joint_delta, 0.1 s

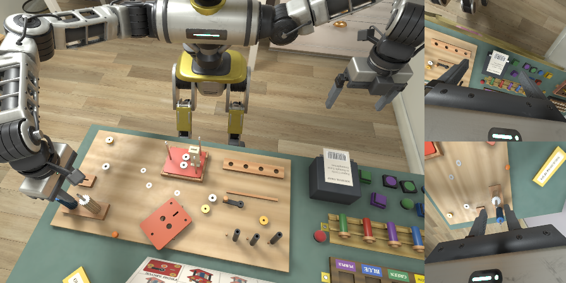R joints 114 36 -115 64 -69 89 -61, 555 -285 181, 0 0 -100, 100 -9 0, 38. L joints 3 118 15 110 123 -96 25, 329 379 271, 0 0 -100, 0 100 0, 110. Torso joints 341. Base. Camera 758 60 742, -53 -4 -84, -7 100 0

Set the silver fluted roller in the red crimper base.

R496500499494496496494500 B500500500
